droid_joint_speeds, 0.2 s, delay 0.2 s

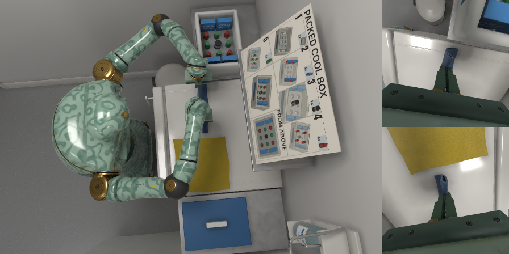R joints 133 7 -95 86 -105 108 -47, 525 23 114, 8 0 -100, -100 1 -8, 4. L joints 119 43 -77 105 -130 134 104, 529 197 113, 6 1 -100, 100 -1 6, 4. Torso joints 155. Base. Camera 470 -246 1277, 1 21 -98, 100 -5 0

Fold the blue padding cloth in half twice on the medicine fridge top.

[-0.06, 0.06, 0.02, 0.46, -0.15, -0.13, 0.46, 1.00, -0.19, 0.15, 0.11, 0.49, -0.08, -0.10, 0.36, 1.00, 0.000, 0.000, 0.000, 0.00]
